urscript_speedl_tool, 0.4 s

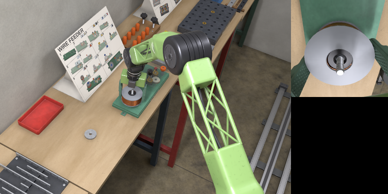R 55 1287 1232, 0 100 0, 98 0 -19, 100. Base. Camera 1352, 7 72 69, 100 -9 0

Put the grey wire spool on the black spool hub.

speedl(in_tool([-0.001, 0.003, 0.014, 0.00, 0.00, 0.00]), a=5)
rq_move(3)
set_base([0.000, 0.000, 0.000])
